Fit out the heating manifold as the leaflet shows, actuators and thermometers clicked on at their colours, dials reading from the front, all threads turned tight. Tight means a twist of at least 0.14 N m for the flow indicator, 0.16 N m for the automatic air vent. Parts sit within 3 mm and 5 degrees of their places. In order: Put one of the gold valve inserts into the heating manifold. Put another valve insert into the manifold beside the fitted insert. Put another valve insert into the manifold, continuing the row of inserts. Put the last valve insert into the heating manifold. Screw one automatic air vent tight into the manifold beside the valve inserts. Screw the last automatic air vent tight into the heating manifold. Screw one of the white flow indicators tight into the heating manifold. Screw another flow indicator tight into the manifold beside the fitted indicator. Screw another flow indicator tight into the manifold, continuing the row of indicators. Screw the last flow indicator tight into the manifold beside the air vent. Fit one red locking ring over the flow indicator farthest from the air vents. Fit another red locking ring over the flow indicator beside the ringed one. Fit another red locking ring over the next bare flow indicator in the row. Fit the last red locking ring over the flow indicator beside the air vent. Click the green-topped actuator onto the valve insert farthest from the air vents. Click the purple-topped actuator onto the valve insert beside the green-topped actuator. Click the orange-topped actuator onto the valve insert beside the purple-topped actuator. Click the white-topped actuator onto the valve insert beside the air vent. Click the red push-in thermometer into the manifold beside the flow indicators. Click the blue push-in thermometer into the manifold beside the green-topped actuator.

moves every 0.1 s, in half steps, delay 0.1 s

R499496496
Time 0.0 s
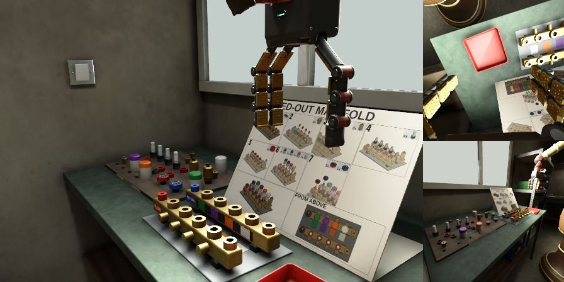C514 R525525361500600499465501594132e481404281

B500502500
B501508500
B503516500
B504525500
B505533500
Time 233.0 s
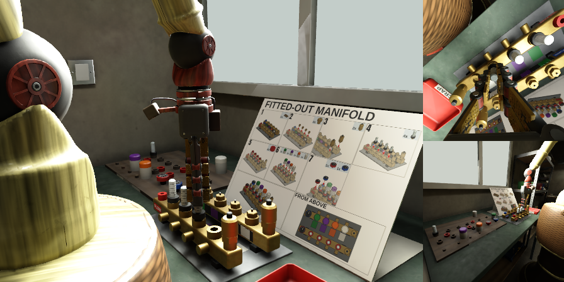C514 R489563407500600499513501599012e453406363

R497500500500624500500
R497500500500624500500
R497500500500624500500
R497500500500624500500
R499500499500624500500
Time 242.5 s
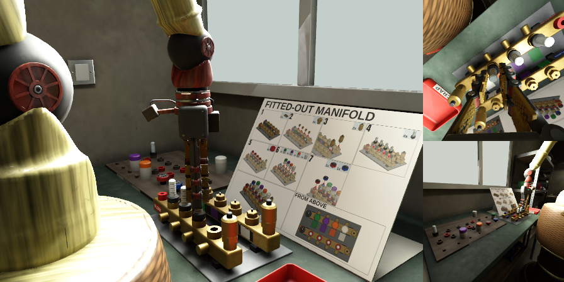C514 R489564407500600499500501600022e454406364

R500498497500378500500
R499496499500376500500
R499496499500376500500e501502501
R499498499500378500500
R500498497500378500500
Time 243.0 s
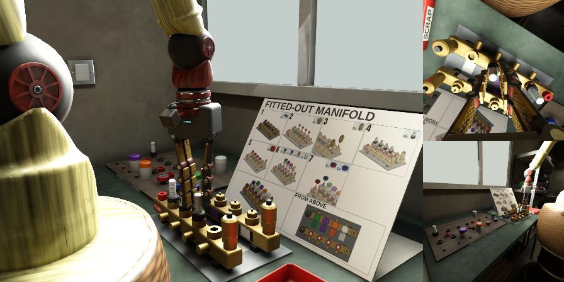C514 R489564407500600500405500532022e454406364

R500496497500378500500
R499496496500376500500
R497498497500376500500
R499498499500378500500
R499498499500378500500
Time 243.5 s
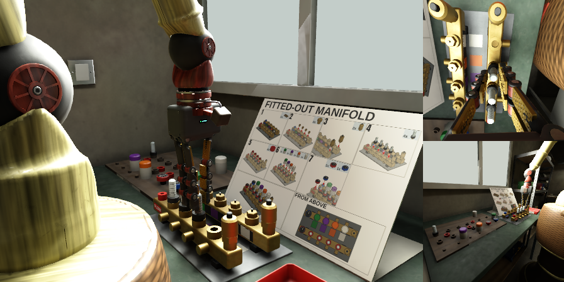C514 R489564407500600500430499429022e454406364

R500496497500376500500
R499496496500376500500
R497498497500378500500
R497498497500386500485
R500498497501426501500
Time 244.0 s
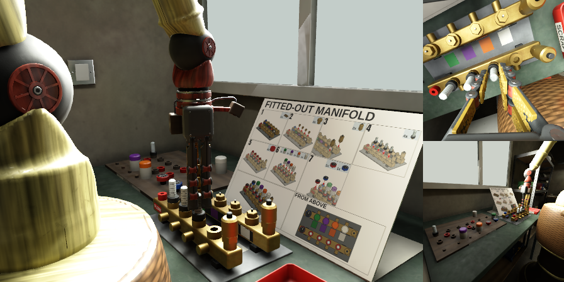C514 R489564407499600499522499403022e454406364

R500496497
hold
hold
hold
hold
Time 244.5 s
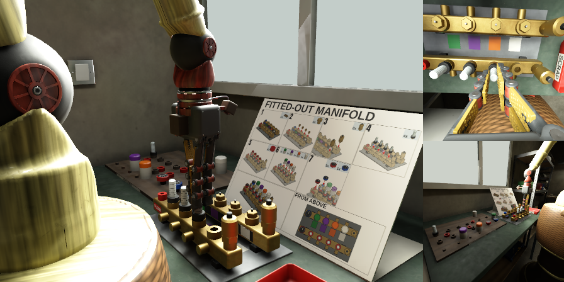C514 R489564407499600499561500421013e454406364

hold
hold
hold
hold
hold
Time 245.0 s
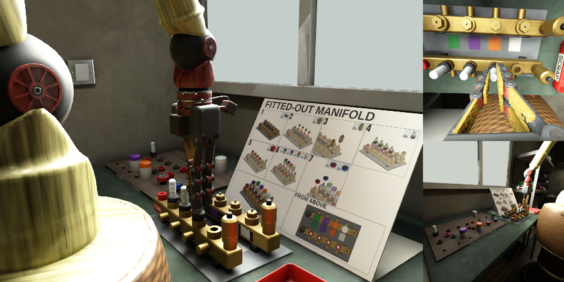C514 R489564407499600499561500421012e454406364

R499498499501548499500
R499498499500598500500
R499498499500622500500
R497498497500624500500
R497498497500624500500
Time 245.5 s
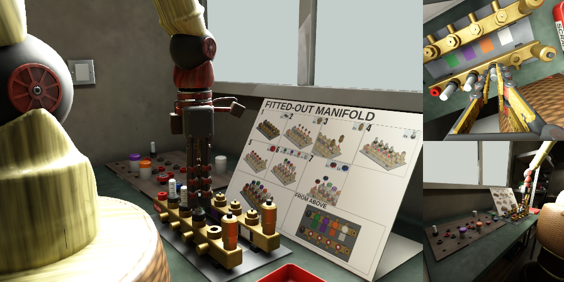C514 R489564407499600500510500400012e454406364

R497498497500624500500e499504499
R497498497500622500500
R497498497500622500500
R496498499500624500500
R497498500500624500500
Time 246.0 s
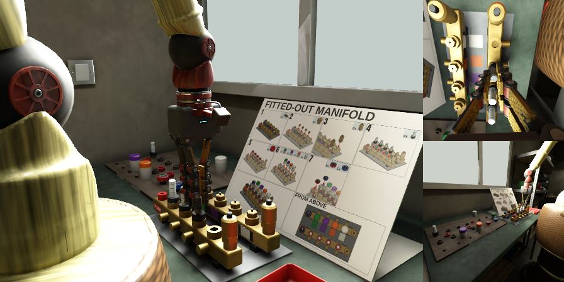C514 R489564407500600500421500439012e454406363

R497498500500624500500
R497498500500622500500
R497498500500622500500
R497498500500624500500
R497498500500624500500
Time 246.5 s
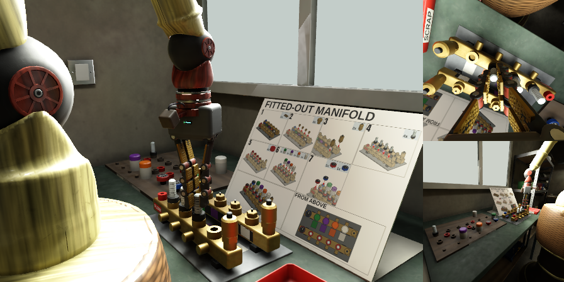C514 R489564407500600499416501554012e454406364

R497498500500622500500
R497498500500622500500
R497498500500624500500
R497498500500624500500
R499498499500624500500
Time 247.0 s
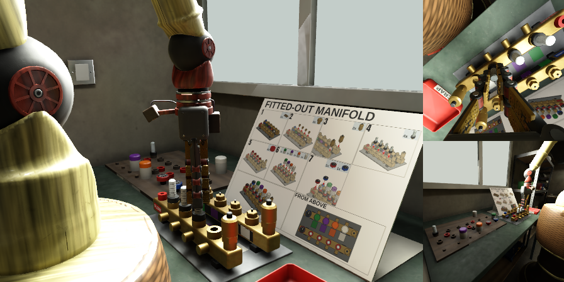C514 R489564407500600499512501599012e454407364

R499498499500624500500
R499498499500622500500
R499498499500622500500
R499498499500624500500
R499498499500624500500
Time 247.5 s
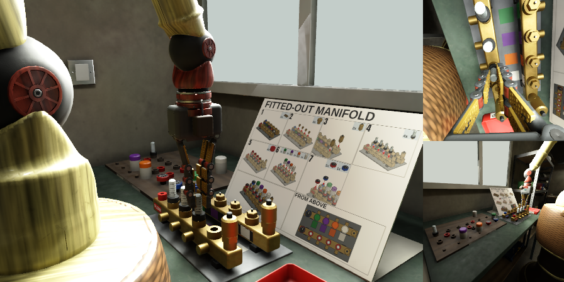C514 R489564407499600499595501532012e454407364

R499498499500616500510
R499498499500574500500
hold
R499498499500504500500
hold
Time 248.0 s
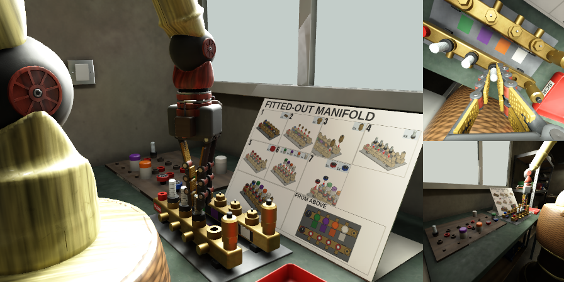C514 R489564407499600499590500456012e454407364

hold
hold
hold
R499496496500492500500
R500496497500450500500
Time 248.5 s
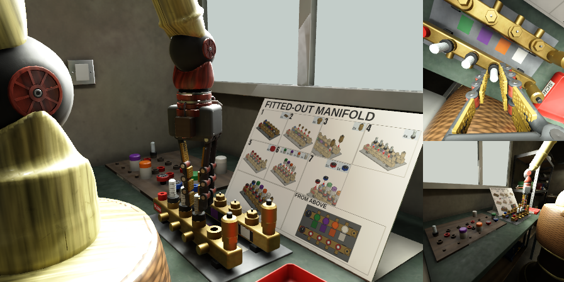C514 R489564407499600499590500456022e454407364

R499496499500406500500
R499498499500384500500
R497498497500380500500
R499496496501380501500
R500496497501380501500
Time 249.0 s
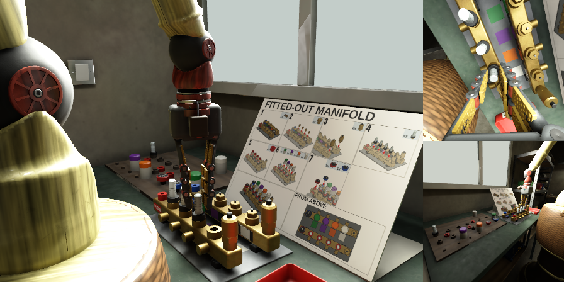C514 R489564407500600499595501532022e454407364

R500496497500380500500
R499498499500378500500
R499498499500378500500
R500498497500388500485
R500496497500428500500
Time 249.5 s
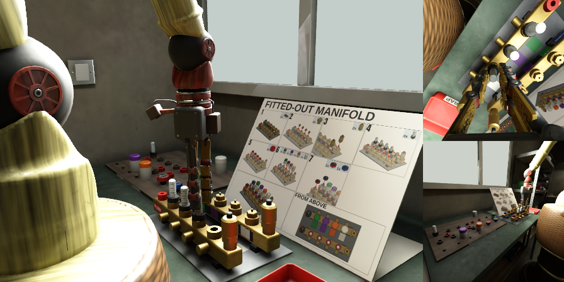C514 R489564407500600499525501597022e454407364

hold
hold
hold
hold
hold
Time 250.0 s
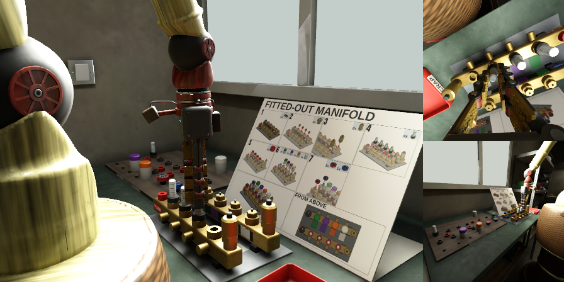C514 R489564407500600499482501598014e454407364

hold
hold
hold
R497496500503506500500
R497496500503540500500
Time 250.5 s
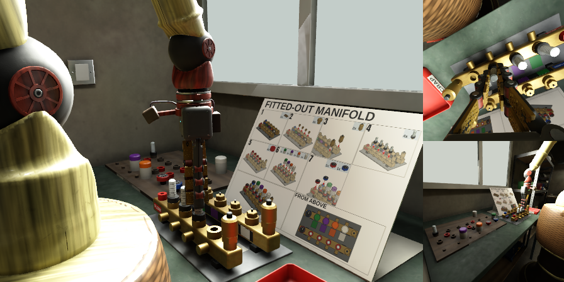C514 R489564407500600499482501598012e454407364

R497496500500576500500
R497496500500596500500
R499496499501600499500
R499496499501602499500
R499496499500602500500
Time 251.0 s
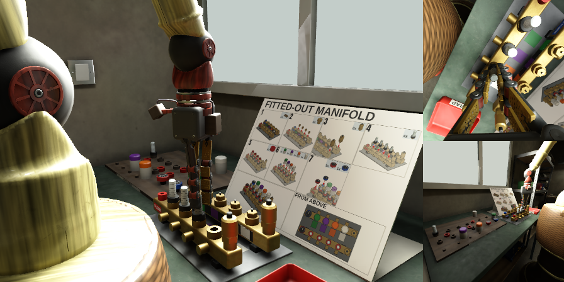C514 R489564407500600499544501590012e454407364

R499496499500600500500
R499496499501600499500
R499496499501602499500
R499496499500600500500
R499498499500590500500
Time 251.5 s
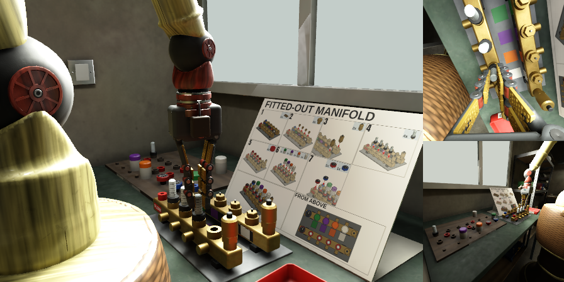C514 R489564407499600499595501530012e454407364

R499498499500580500500
R499498499500562500500
R499498499500542500500
R499498499500522500500
hold
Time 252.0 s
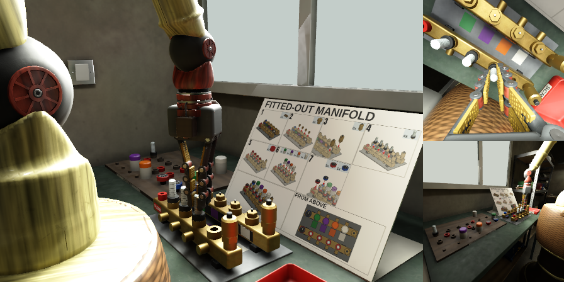C514 R489564407499600499592500460012e454407364

hold
R499496499501502499510
hold
hold
hold
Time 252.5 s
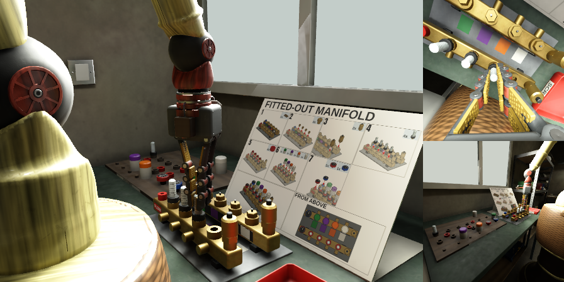C514 R489564407500600499590500457012e454407364

hold
hold
hold
hold
R499482496
R499464499500500500505
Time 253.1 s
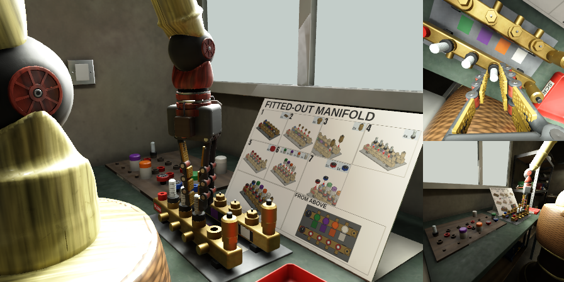C514 R489564407500600500590500456022e454407364

R496442510500496500500
R489432525499488501500
R482436555497466503500
R475454585496440501500
R468472612494418503500
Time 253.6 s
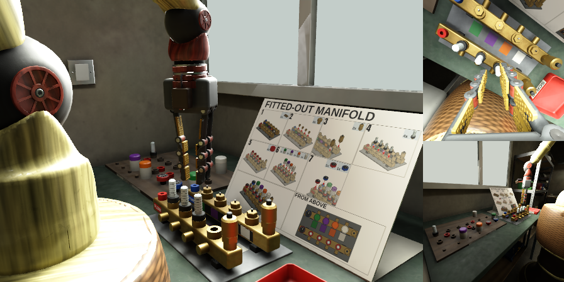C514 R487551413500600499594500467027e448403358

R462486626494408503500
R458496630494404500500
R455502630496402499500
R454506629497400500500
R456508629497400500500
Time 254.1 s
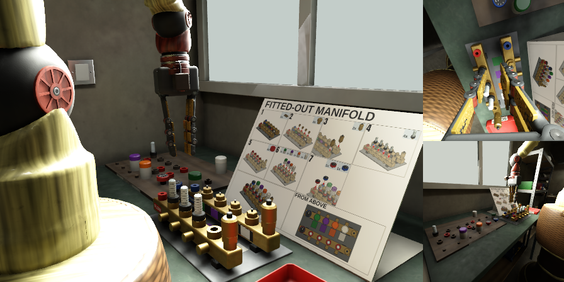C514 R479547442503600493593500537027e451406378

R456508629497402497500
R458508630500402494500
R456508629501402496500
R458508627501402496500
R458506627503400494500
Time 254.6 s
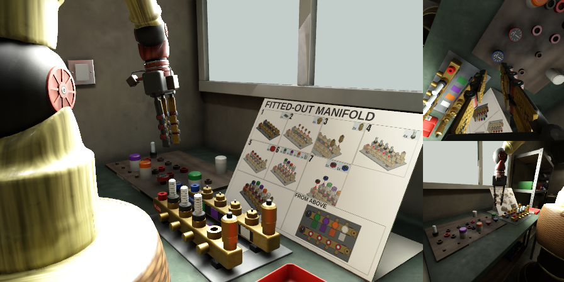C514 R467550480512599496521502598027e448415402

R458508627504400496500
R459508629504402496500
R461508627507402496500
R461508627506400497500
R461508627507400499500
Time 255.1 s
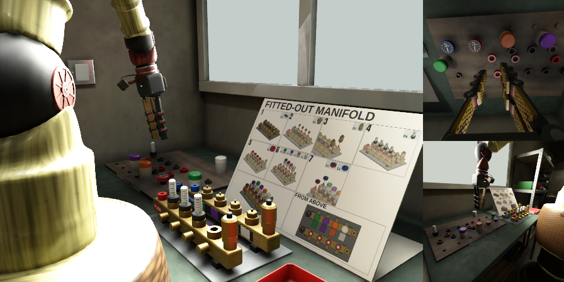C514 R456553514514599509438502578027e443426419

R462508629506402500500
R463508627504402501500
R466512622503408500500
R469516613503414500500
R472520596504424501500
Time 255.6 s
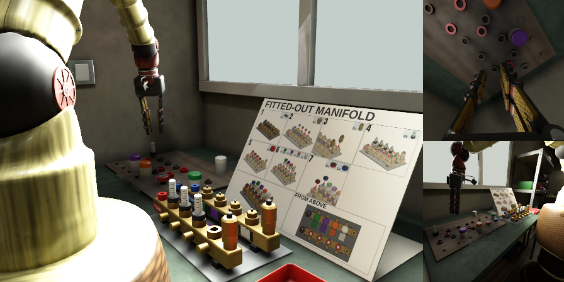C514 R447555548501599517400500503027e443445438

R476522581504436501500
R482524564504452501500
R486528548503468500500
R490528530503482500500
R493524513503492500500
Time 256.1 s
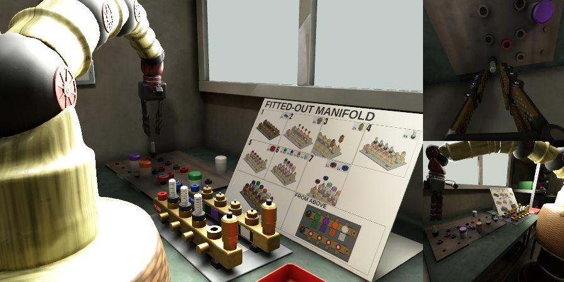C514 R441562569491598515412500453027e444473454

R496512501
hold
hold
R500496494500500500500
R500498494
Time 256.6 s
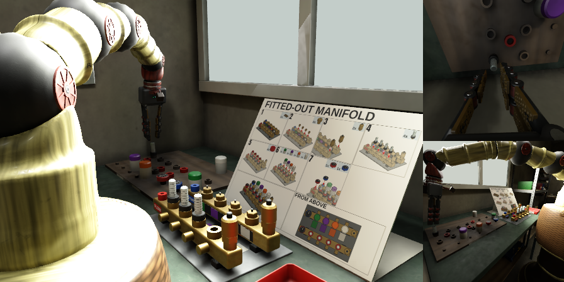C514 R440566571491598516413500450027e444478456

hold
R499500493
R499508493
R499518493
R499526493
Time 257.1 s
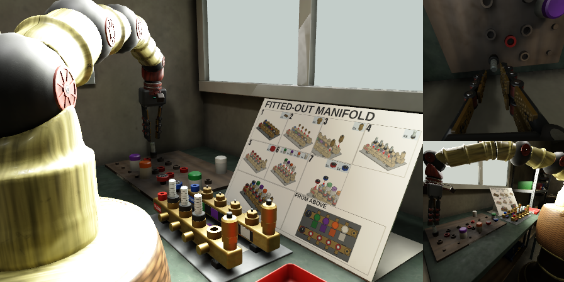C514 R441567572491598516413500450027e444480456

R499526493
R499524493
R499516493
R499510493
R500502494
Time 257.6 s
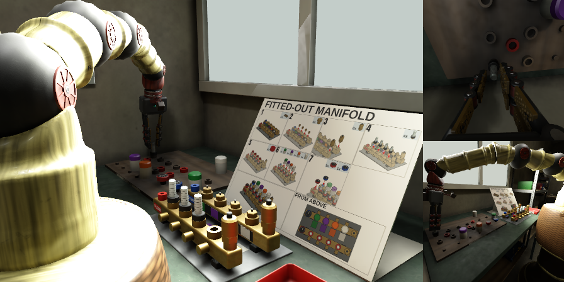C514 R441574571491598516413500450027e444483457

hold
hold
R497494494500500500480
hold
hold
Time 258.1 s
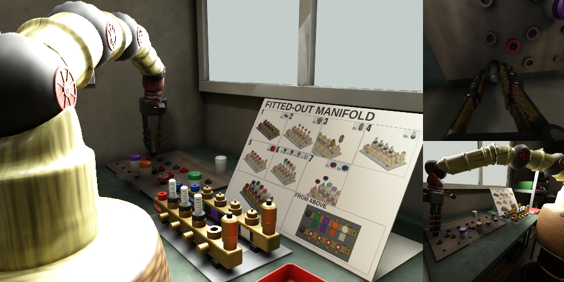C514 R440575571491598516413500450027e444484457

hold
hold
hold
hold
hold
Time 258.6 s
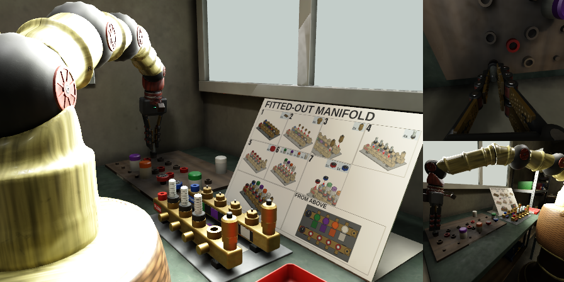C514 R440575571491598516413500450014e444484457

hold
hold
hold
hold
hold
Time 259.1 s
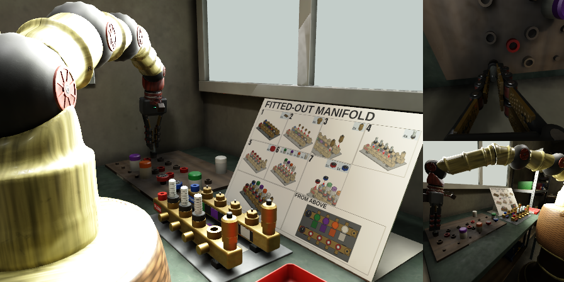C514 R440575571491598516413500450013e444484457

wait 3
R499496490
hold
R499494490
hold
hold
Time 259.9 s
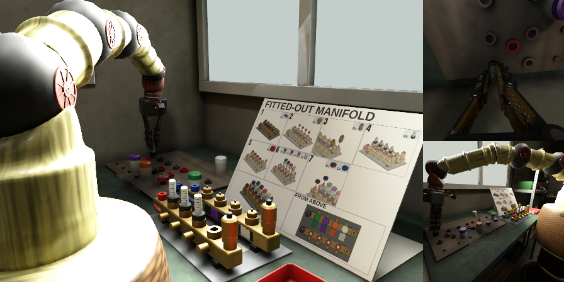C514 R440575571491598516413500450012e444482456

R500482492
R501466487
R507442467
R515428445
R523428426e510398462
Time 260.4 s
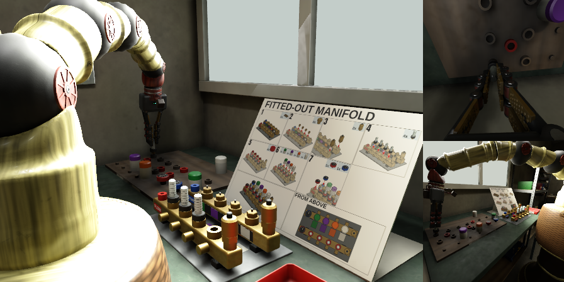C514 R441570569491598516413500450012e444475454

R527446411
R530460400
R532470388
R537472381
R538474374
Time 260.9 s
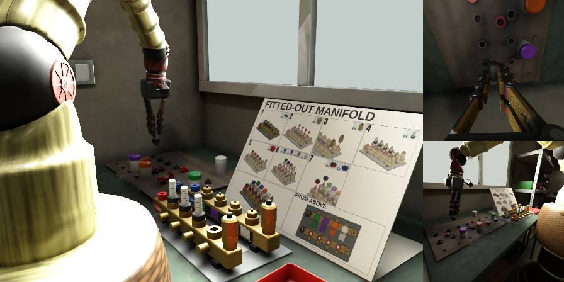C514 R448557546490598517413500450012e447443438

R538478371
R539478373
R539480375
R539480375
R538480374
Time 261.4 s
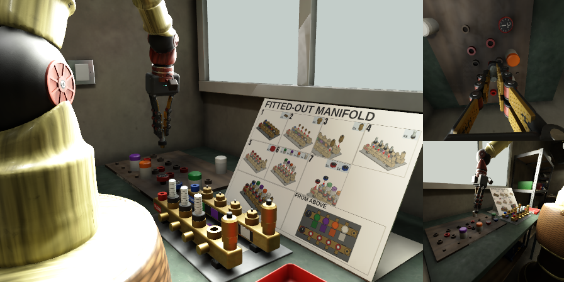C514 R459551513490598517413500450012e452423415

R538480374
R539480375
R538480374497502500500
R539480375
R538480374
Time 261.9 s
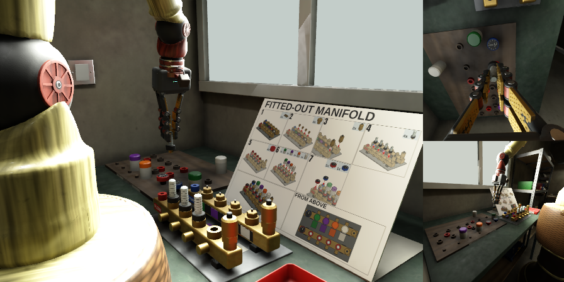C514 R469547480490598517413500451012e454410391

R539480375
R541480374
R541480374
R539480375499500499500
R539480375
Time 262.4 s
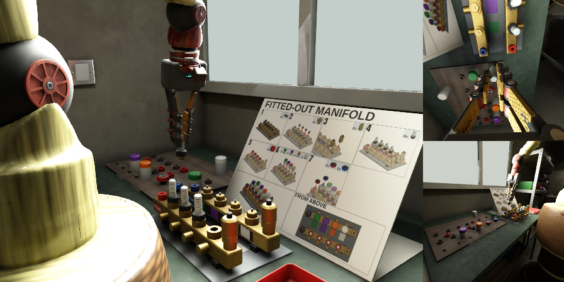C514 R480543447490598517413500451012e451403367

R541482374
R541484374
R541490374
R539504378
R538520383
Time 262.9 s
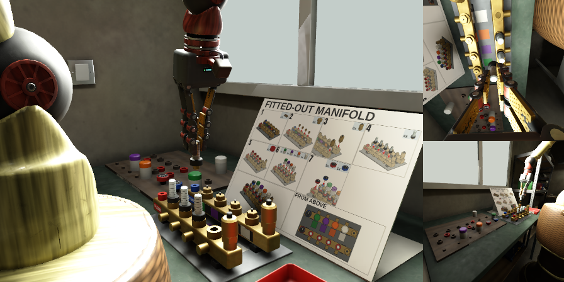C514 R490539415490598518413500451012e442401348

R532542405
R521560439
R510568470
R504560490
R500546497
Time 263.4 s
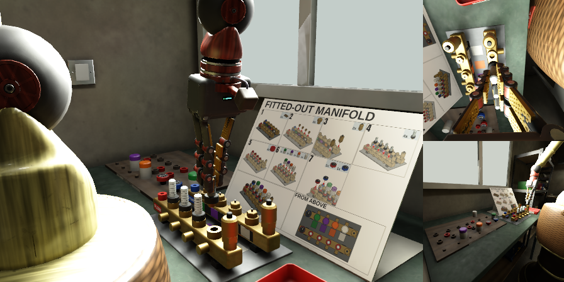C514 R497552395490598517413499451012e446403350

R499528499
R499512496
R500502497
hold
hold
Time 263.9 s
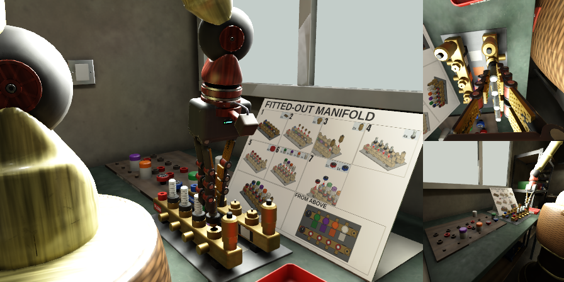C514 R497559394490598517413500451012e451405353

hold
hold
R499498499
R499498501
hold
hold
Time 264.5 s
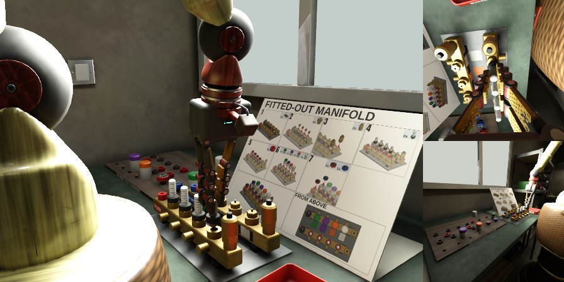C514 R497560395490598516413500451012e452405354

hold
R500500497
R501506499
R501510499
R500510497
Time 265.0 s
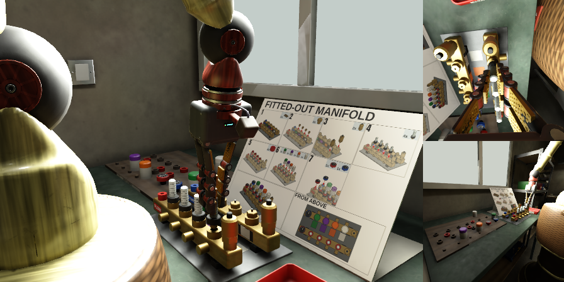C514 R497561395490598516413499451012e453406354

R497508497
R497508497
hold
hold
hold
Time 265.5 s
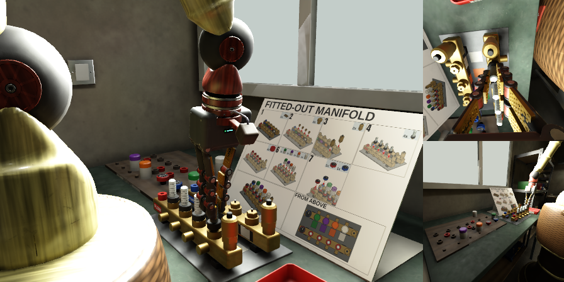C514 R497563395491598517413500451012e455407355

R500498497500500500510
R500496497
hold
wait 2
R497498497
hold
